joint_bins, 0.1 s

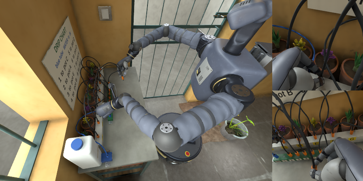R joints 86 42 -94 96 81 -37 76, 598 -43 173, -16 69 -71, 98 1 -21, 2, tips 15 35 124, 16 58 126, 7 45 62, -10 43 56, -22 42 51. L joints 85 39 -109 90 28 -57 148, 700 201 88, 51 -39 -77, -61 -80 0, 0, tips 14 -38 124, 17 -54 126, 7 -45 63, -10 -43 56, -22 -42 51. Torso joints 656. Base. Camera 445 585 751, 5 -66 -75, -99 -14 6

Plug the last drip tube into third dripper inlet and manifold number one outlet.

128 128 128 128 128 128 128 0 128 128 128 128 128 128 128 128 128 128 128 128 128 128 128 128 128 128 128 128 128 128 6 127 134 129 127 121 129 128 129 130 128 129 131 128 128 129 128 128 128 128
